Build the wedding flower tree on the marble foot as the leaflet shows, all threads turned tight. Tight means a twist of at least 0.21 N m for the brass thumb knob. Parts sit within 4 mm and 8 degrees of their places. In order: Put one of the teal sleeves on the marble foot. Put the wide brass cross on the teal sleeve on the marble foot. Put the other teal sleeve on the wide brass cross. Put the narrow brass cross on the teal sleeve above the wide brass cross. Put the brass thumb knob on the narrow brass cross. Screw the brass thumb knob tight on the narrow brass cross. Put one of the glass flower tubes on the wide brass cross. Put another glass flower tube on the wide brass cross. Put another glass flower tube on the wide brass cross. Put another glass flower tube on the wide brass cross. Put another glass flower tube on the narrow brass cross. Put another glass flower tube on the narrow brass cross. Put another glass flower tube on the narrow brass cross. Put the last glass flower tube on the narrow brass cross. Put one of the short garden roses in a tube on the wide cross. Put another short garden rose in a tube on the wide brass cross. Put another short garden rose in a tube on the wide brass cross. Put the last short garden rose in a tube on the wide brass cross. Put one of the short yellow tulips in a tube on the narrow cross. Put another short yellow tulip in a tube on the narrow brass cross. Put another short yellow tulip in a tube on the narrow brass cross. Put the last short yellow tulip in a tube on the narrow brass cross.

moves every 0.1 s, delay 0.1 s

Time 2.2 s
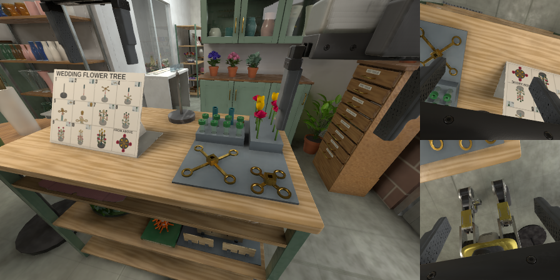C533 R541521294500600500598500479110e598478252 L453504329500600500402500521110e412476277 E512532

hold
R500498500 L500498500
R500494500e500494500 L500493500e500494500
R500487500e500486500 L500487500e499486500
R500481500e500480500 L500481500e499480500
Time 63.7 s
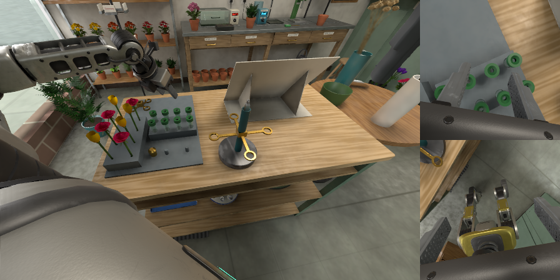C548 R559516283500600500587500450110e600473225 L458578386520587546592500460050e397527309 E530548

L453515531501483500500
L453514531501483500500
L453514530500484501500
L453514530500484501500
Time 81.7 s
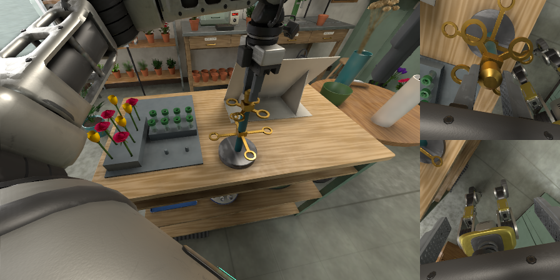C548 R559515283500600500587500450110e600473225 L529554344500600500508500400028e458509335 E530548

L500501500500552500500e501503501
L500501500500552501500
L500501500500552500500
L500501500500552500500
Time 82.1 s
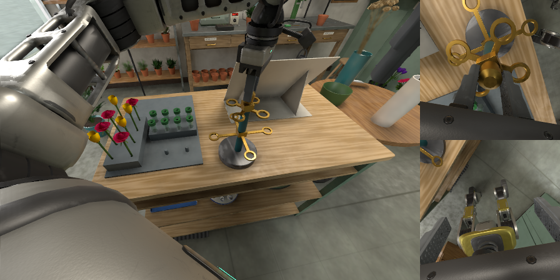C548 R558516283500600500587500450110e600473225 L529554344500600500437500422028e458511336 E530548

L500501500500552500500
L500501500500552500500
L500501500500552500500e500501500
L500501500500552500500
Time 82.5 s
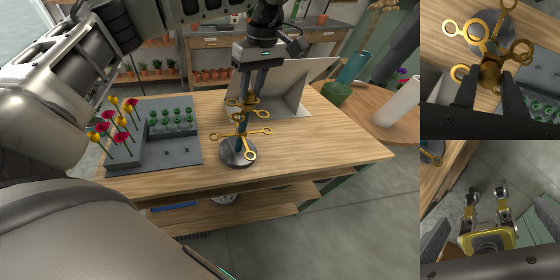C548 R559516283500600500587500450110e600473225 L529554344500600500401500487028e458513336 E530548

L500501500500552500500
L500501500500552500500
L500501500501552500500
L500501500501552500500
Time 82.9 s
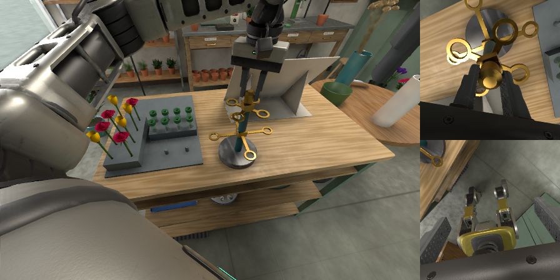C548 R559515283500600500587500450110e600473225 L529554344500600500419500559028e459514336 E530548

L500501500500549500500
L500501500500531500500
L500501500500512500500
hold
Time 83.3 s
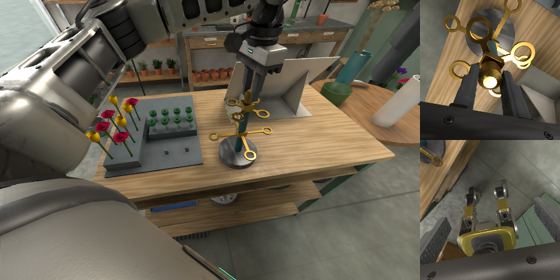C548 R559515283500600500587500450110e600473225 L529554344500600500463500593028e459515337 E530548

hold
L500502500500500500511
hold
hold
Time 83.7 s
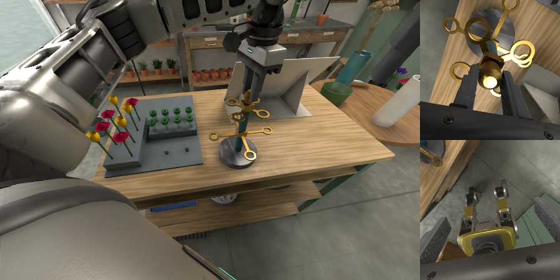C548 R559515283500600500587500450110e600473225 L529554344500600500464500593030e459515336 E530548

hold
L500499500500496500500
L500499500500477500500
L500500500500457500500e499494499
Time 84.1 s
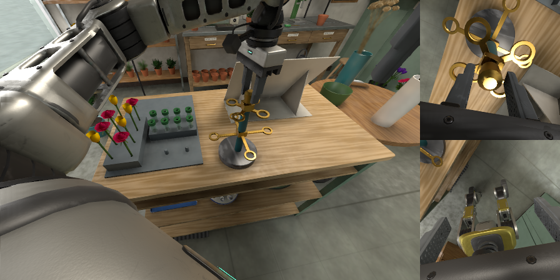C548 R559515283500600500587500450110e600473225 L529555344500600500462500592039e459515336 E530548

L500500500500447500500
L500499500500445500500
L500500500500445500500
L500500500500445500500
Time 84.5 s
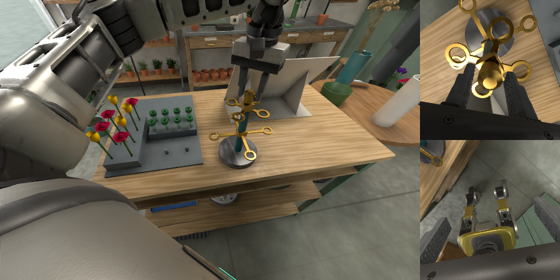C548 R559515283500600500587500450110e600473225 L529554344500600500407500537039e459513336 E530548

L500500500500445500500
L500500500500445500500
L500500500500446500500e500494499
L500500500501446500500
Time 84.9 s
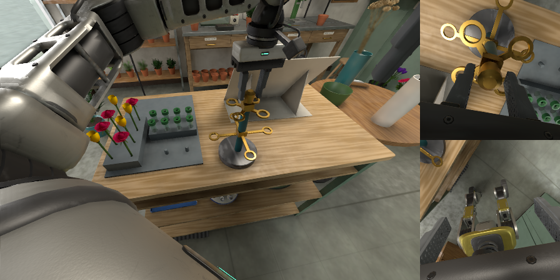C548 R559515283500600500587500450110e600473225 L529555344500600500409500458039e459512336 E530548

L500500500501445500500
L500500500500445499500
L500499500500445499500
L500500500500445500500
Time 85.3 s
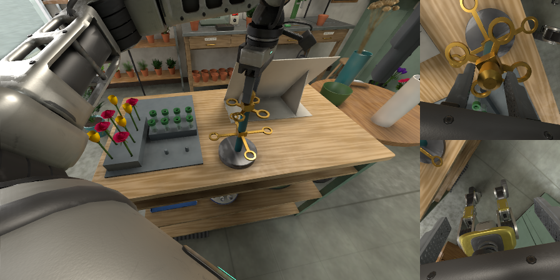C548 R559515283500600500587500450110e600473225 L529554344500600500467500406039e458510336 E530548

L500500500500445500500e499492498
L500500500500445500500
L500500500500445500500
L500500500500445500500
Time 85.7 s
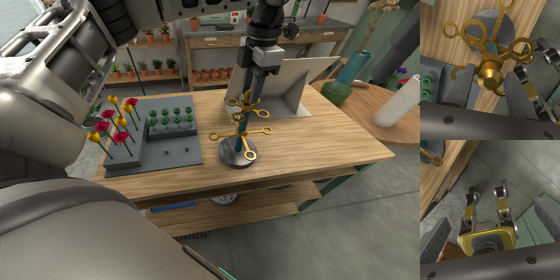C548 R559515283500600500587500450110e600473225 L529554344500600500545500411039e458507335 E530548

L500500500500445500500
L500500500500445500500
L500500500500445500500
L500500500500445500500e500493498
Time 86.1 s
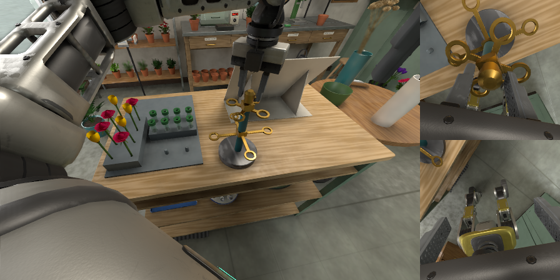C548 R559515283500600500587500450110e600473225 L529554344500600500596500471039e458506334 E530548

L500500500501446500500
L500500500501446500500
L500500500500445499500
L500500500500448499500
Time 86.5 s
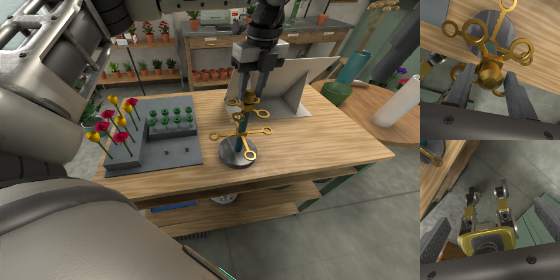C548 R559515283500600500587500450110e600473225 L529555344500600501588500548039e458503334 E530548

L500500500500467500500
L500500500
hold
L500500500500500500461
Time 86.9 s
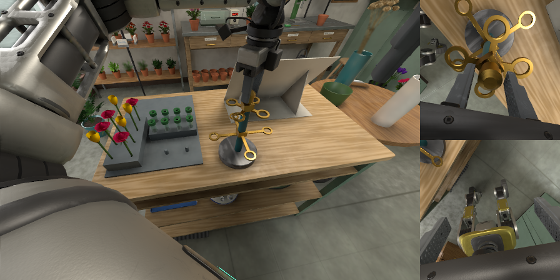C548 R559515283500600500587500450110e600473225 L529555344500600501562500578039e458502333 E530548

L500500500
hold
hold
hold
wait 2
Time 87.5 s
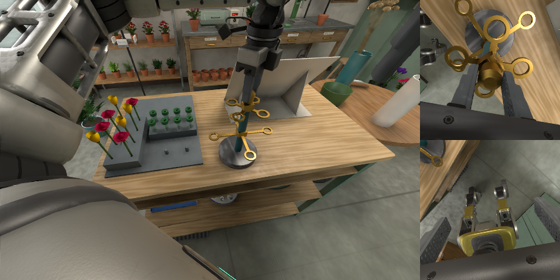C548 R559515283500600500587500450110e600473225 L529555344500600501562500578028e458502333 E530548

hold
L500500500500504500500
L500500500500522500500e500500500
L500500500500542500500
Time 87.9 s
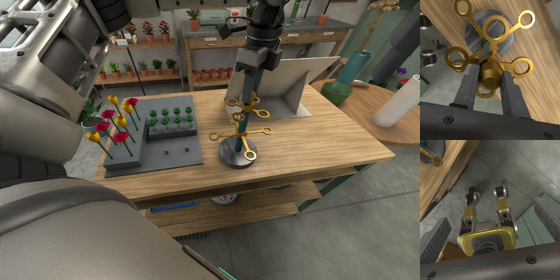C548 R559515283500600500587500450110e600473225 L529554344500600501572500570028e458502333 E530548

L500500500500553500500
L500500500500555500500
L500500500500555500500
L500500500500555501500
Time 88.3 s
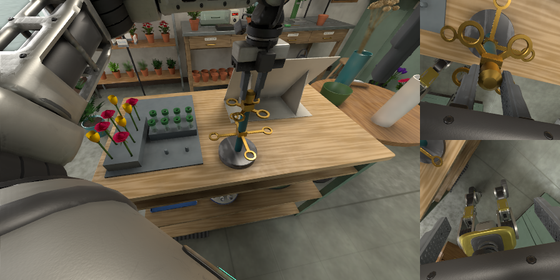C548 R559515283500600500587500450110e600473225 L529555344500600500600500498028e458505334 E530548

L500500500500555501500
L500500500500555501500e501503501
L500500500500555501500
L500500500500555501500
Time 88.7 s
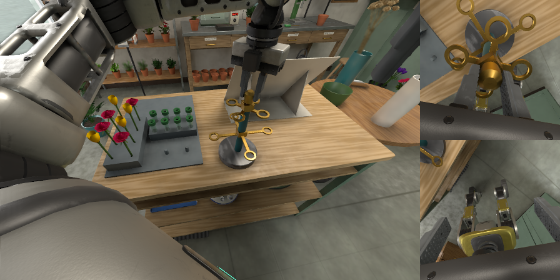C548 R558516283500600500587500450110e600473225 L529555344500600500568500427028e458508335 E530548

L500500500500555501500
L500500500500555501500
L500500500500555500500
L500500500501555500500e499501500
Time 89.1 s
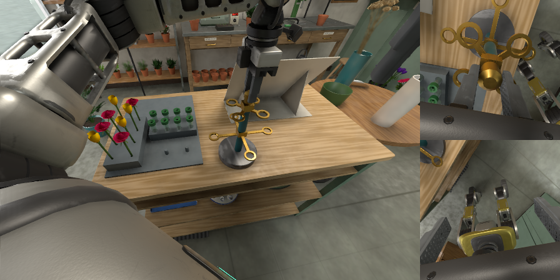C548 R559516283500600500587500450110e600473225 L529555344500600500494500400028e458510336 E530548

L500500500501555500500
L500500500500555500500
L500500500500555500500
L500500500501555500500
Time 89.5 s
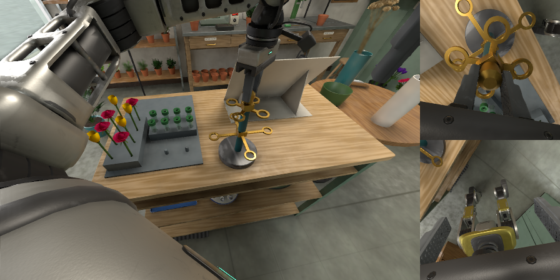C548 R559515283500600500587500450110e600473225 L529555344500600500424500435028e458511336 E530548

L500500500501555500500
L500500500500555500500
L500500500500555500500
L500500500500555500500
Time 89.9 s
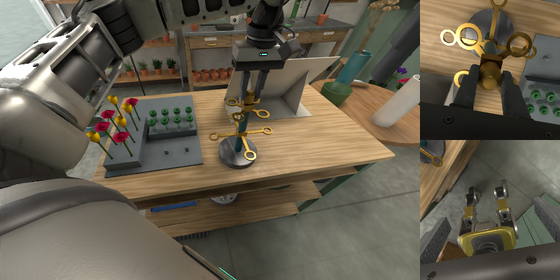C548 R559515283500600500587500450110e600473225 L529555344500600500400500510028e459513336 E530548

L500500500500555500500e500500500
L500500500500555500500
L500500500500555500500
L500500500500551500500
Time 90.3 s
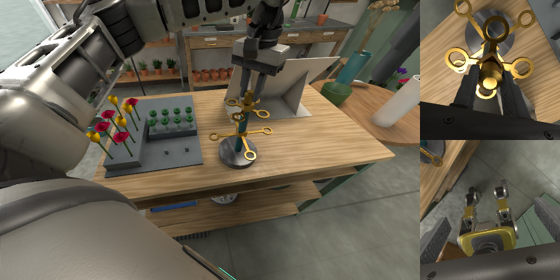C548 R559516283500600500587500450110e600473225 L529555344500600500438500579028e459514336 E530548

L500500500500533500500
hold
L500500500500502500500
hold
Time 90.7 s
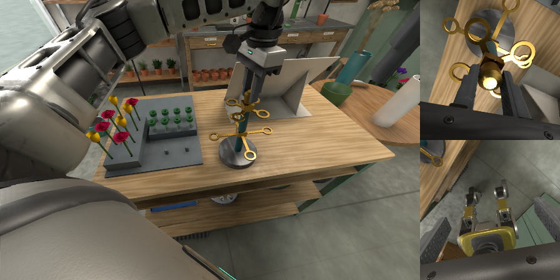C548 R559516283500600500587500450110e600473225 L529555344500600500463500593028e459515336 E530548

L500500500500500500511
hold
hold
hold
L500500500500496500500
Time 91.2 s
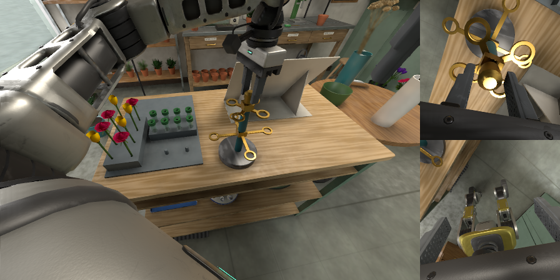C548 R559516283500600500587500450110e600473225 L529555344500600500463500593039e459515336 E530548

L500500500500477500500
L500500500500457500500
L500500500500446500500
L500500501500444500500e499494499
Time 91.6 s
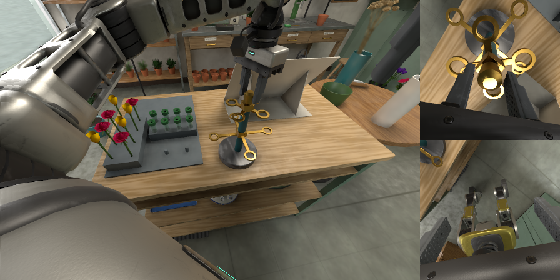C548 R559516283500600500587500450110e600473225 L529555344500600500429500570039e459515336 E530548

L500500501500444500500
L500500500500444500500
L500500499500444500500
L500500500501444500500
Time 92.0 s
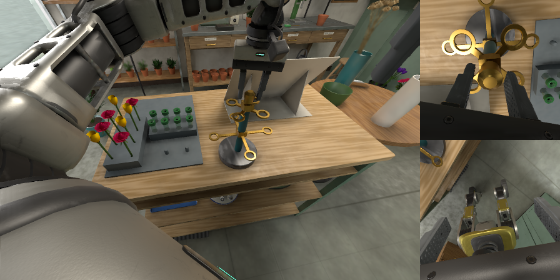C548 R559516283500600500587500450110e600473225 L529555344500600500400500495039e459513336 E530548

L500500500501444500500
L500500500500444499500
L500500500500444499500e498495499
L499500500500444500500
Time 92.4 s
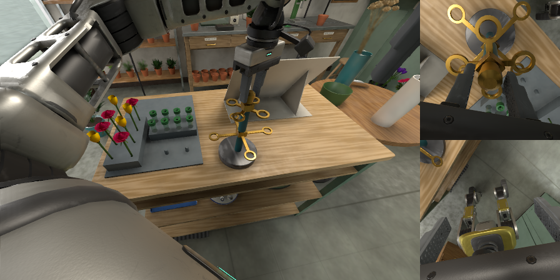C548 R559516283500600500587500450110e600473225 L529555344500600500436500423039e458511336 E530548

L500500500500444500500
L500500500500444500500
L500500500500444500500e499493498
L500500500500444500500
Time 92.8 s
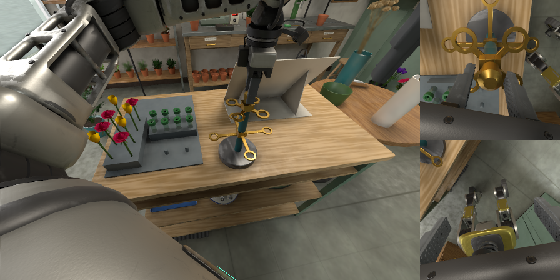C548 R559515283500600500587500450110e600473225 L529555344500600500512500401039e458509335 E530548

L500500500500444500500
L500500500500444500500
L500500500500444500500
L500500500500444499500
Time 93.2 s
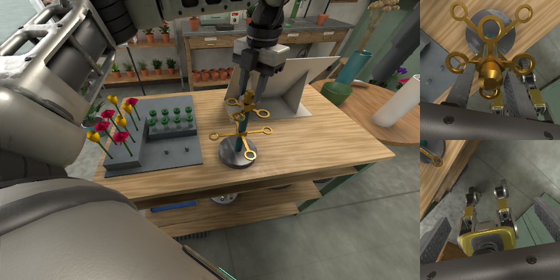C548 R559515283500600500587500450110e600473225 L529555344500600500581500441039e458507335 E530548

L500500500501444500500e499492498
L500500500500444500500
L501499500500444500500
L500500500500444500500
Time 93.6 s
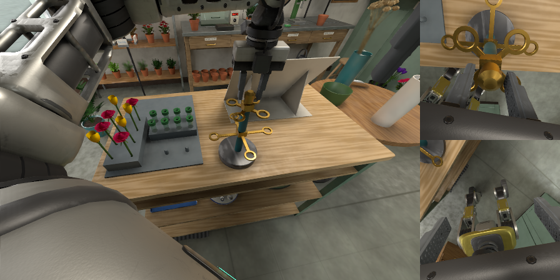C548 R559516283500600500587500450110e600473225 L529555344500600500598500519039e458504334 E530548

L500500500500444500500
L500500500500444500500
L500500500500444500500e500490496
L500500500500447500500
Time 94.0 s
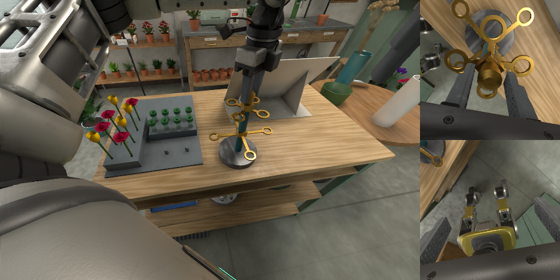C548 R559516283500600500587500450110e600473225 L529555344500600500561500579039e458503333 E530548

L500500500500466500500
L500500500
hold
L500500500500500500461
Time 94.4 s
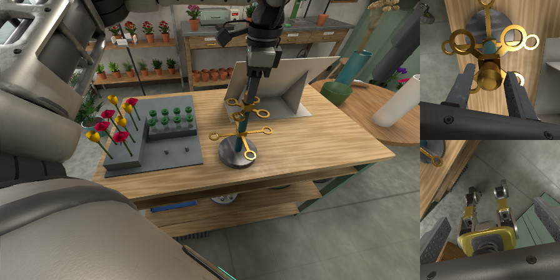C548 R559515283500600500587500450110e600473225 L529555344500600500515500599039e458500332 E530548

hold
L500500500
hold
L500500500500504500500
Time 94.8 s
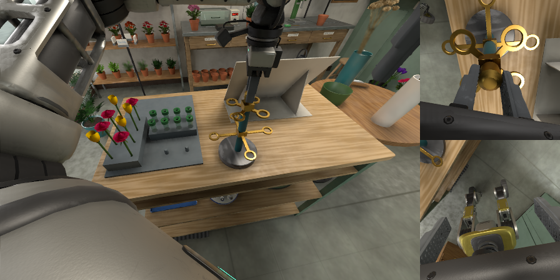C548 R559515283500600500587500450110e600473225 L529555344500600500514500599028e458500332 E530548

L500500500500523500500
L500500500500544500500
L500500500500554500500
L500500500500556500500
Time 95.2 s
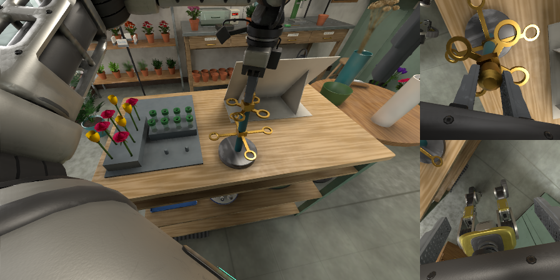C548 R559515283500600500587500450110e600473225 L529555344500600500554500584028e458502333 E530548

L500500500500556500500
L500500500500556500500
L500500500500556500500
L500500500500556500500e500503501
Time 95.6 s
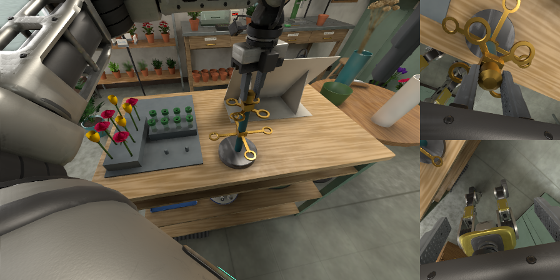C548 R559515283500600500587500450110e600473225 L529555344500600500598500518028e458505334 E530548

L500500500500556500500
L500500500500556500500
L500500500500556500500
L500500500500556500500
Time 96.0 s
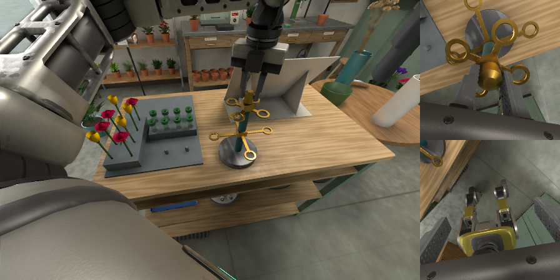C548 R559515283500600500587500450110e600473225 L529555344500600500580500440028e458507335 E530548

L500500500500556500500
L500500500500556501500
L500500500500557501500
L500500500500557500500e499500500
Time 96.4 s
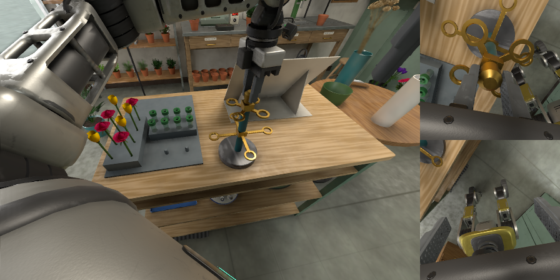C548 R559515283500600500587500450110e600473225 L529555344500600500511500401028e458510336 E530548

L500500500500556500500
L500500500500556500500
L500500500500556500500
L500500500500556500500
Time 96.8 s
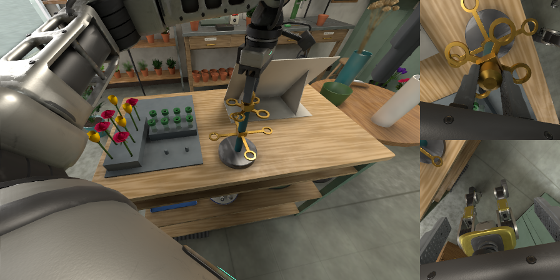C548 R559515283500600500587500450110e600473225 L529555344500600500434500425028e458511336 E530548

L500500500500556500500
L500500500500556500500
L500500500500556500500
L500500500500556500500
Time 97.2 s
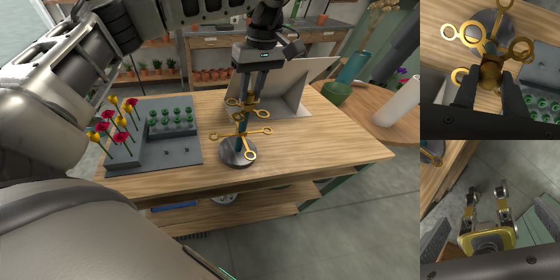C548 R559515283500600500587500450110e600473225 L529555344500600500400500497028e459514336 E530548

L500500500500556500500
L500500500500557500500e500500500
L500500500500557500500
L500500500500552500500
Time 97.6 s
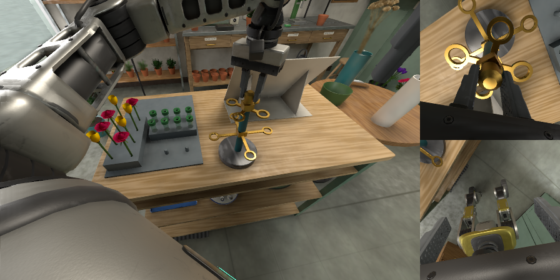C548 R559515283500600500587500450110e600473225 L529555344500600500430500572028e459514336 E530548

L500500500500533500500
L500500500500513500500
hold
hold
